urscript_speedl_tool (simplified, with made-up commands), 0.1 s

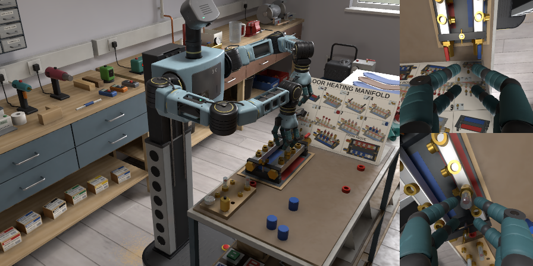R 315 751 1350, 0 100 0, 48 0 -88, 22, tips 18 -19 131, 19 19 131, -19 19 131, -19 -19 131. L 404 658 1557, 0 100 0, -75 0 66, 15, tips 19 15 131, 19 -16 131, -19 -15 131, -19 16 131. Base. Camera 889, -1 46 89, 100 2 0

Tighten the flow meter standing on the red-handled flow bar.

right: speedl(in_tool([0.005, 0.038, 0.002, 0.00, 0.00, -2.14]), a=5)
right: rq_move(205)
right: set_thumb([0.000, 0.000, 0.000])
right: set_index([0.000, 0.000, 0.000])
right: set_middle([0.000, 0.000, 0.000])
right: set_ring([0.000, 0.000, 0.000])
left: speedl(in_tool([0.000, 0.000, 0.000, 0.00, 0.00, 0.00]), a=5)
left: rq_move(222)
left: set_thumb([0.000, 0.000, 0.000])
left: set_index([0.000, 0.000, 0.000])
left: set_middle([0.000, 0.000, 0.000])
left: set_ring([0.000, 0.000, 0.000])
set_base([0.000, 0.000, 0.00])
